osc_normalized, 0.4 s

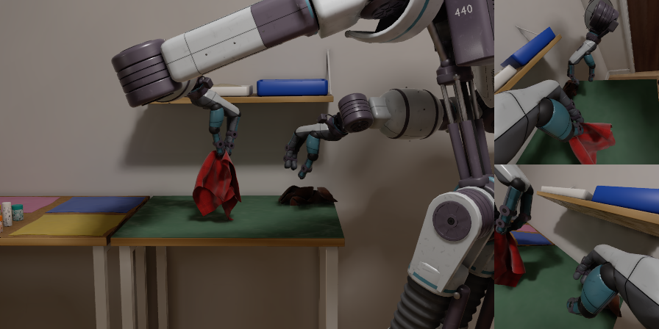R 542 -158 900, 36 16 -92, 91 -28 31, 44, tips 21 26 153, 30 90 155, 6 90 154. L 624 51 968, 0 0 -100, 6 100 0, 0, tips 21 -46 154, 31 -63 155, 6 -62 154. Base. Camera -784 1398 1202, 69 -71 -14, -72 -70 -1

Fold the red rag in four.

[0.000, 0.000, 0.000, 0.000, 0.000, 0.000, 0.26, 0.000, 0.000, 0.000, 0.000, 0.000, 0.000, 0.000, 0.000, 0.000, 0.002, 0.000, 0.006, 0.000, 0.000, 0.000, 1.00, 0.000, 0.000, 0.000, 0.000, 0.000, 0.000, 0.000, 0.000, 0.000, 0.000, 0.000, 0.000]
